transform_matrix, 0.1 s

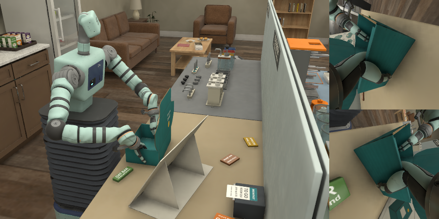R 491 -325 24, 42 -10 -90, 5 100 -8, 7, tips 13 30 103, 18 49 104, 3 51 105. L 490 -80 24, 41 11 -90, -7 99 9, 7, tips 12 -30 104, 17 -49 104, 4 -51 104. Base. Camera 909 -1549 878, -23 88 -41, 97 25 -1
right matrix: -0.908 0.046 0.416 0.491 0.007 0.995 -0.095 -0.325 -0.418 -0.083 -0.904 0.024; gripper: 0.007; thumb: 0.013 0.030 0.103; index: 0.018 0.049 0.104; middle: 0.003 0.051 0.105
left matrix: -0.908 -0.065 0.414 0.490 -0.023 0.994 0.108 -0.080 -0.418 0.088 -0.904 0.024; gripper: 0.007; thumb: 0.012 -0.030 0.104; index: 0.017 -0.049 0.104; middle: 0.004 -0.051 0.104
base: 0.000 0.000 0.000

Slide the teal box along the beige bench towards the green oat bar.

right matrix: -0.907 0.044 0.418 0.491 0.006 0.996 -0.092 -0.332 -0.420 -0.081 -0.904 0.022; gripper: 0.000; thumb: 0.013 0.033 0.102; index: 0.017 0.045 0.103; middle: 0.003 0.050 0.104
left matrix: -0.907 -0.060 0.417 0.489 -0.021 0.995 0.097 -0.087 -0.421 0.079 -0.904 0.023; gripper: 0.000; thumb: 0.012 -0.034 0.103; index: 0.017 -0.046 0.103; middle: 0.004 -0.051 0.105
